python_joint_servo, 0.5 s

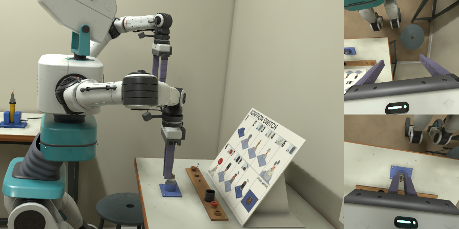R joints 118 62 -120 128 -82 79 -112, 354 -256 62, 0 0 -100, 10 99 0, 16. L joints 141 37 -112 97 -50 97 -125, 402 180 296, 0 0 -100, 0 100 0, 128. Torso joints 285. Base. Camera 14 -1449 540, 27 94 -22, 96 -25 8
right.servo_j([2.065, 1.080, -2.091, 2.233, -1.440, 1.373, -1.958])
right.gripper.move(0.016)
left.servo_j([2.461, 0.646, -1.951, 1.695, -0.870, 1.693, -2.185])
left.gripper.move(0.128)
torso.move(0.285)
base.move(0.000, 0.000, 0.000)

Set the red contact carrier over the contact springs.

right.servo_j([2.106, 1.115, -2.050, 2.177, -1.380, 1.448, -2.069])
right.gripper.move(0.036)
left.servo_j([2.460, 0.643, -1.951, 1.693, -0.869, 1.692, -2.185])
